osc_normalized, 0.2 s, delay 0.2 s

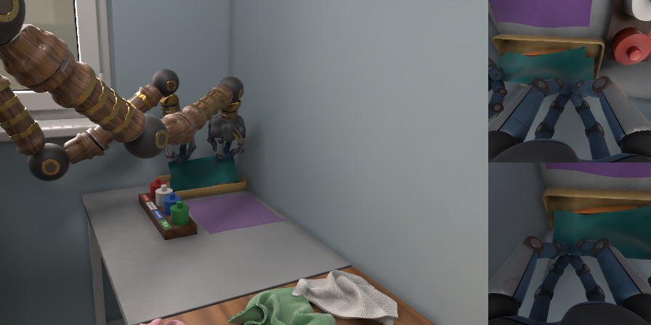R 867 139 916, 24 40 -89, -56 80 21, 8, tips 0 -15 175, 13 -2 174, -1 12 174, -12 0 173. L 702 180 917, 26 15 -95, -81 -50 -31, 5, tips 0 13 177, 10 1 174, 0 -11 176, -12 0 176. Base. Camera -47 -1023 1341, 63 72 -30, 76 -65 3

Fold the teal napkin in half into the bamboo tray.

[-0.001, -0.009, -0.004, 0.000, 0.000, 0.000, 1.00, 0.000, 0.000, 0.000, 0.000, 0.000, 0.000, 0.000, 0.000, 0.000, 0.000, 0.000, 0.000, -0.002, -0.012, -0.005, 0.000, 0.000, 0.000, 1.00, 0.000, 0.000, 0.000, 0.000, 0.000, 0.000, 0.000, 0.000, 0.000, 0.000, 0.000, 0.000, 0.000, 0.000, 0.000]
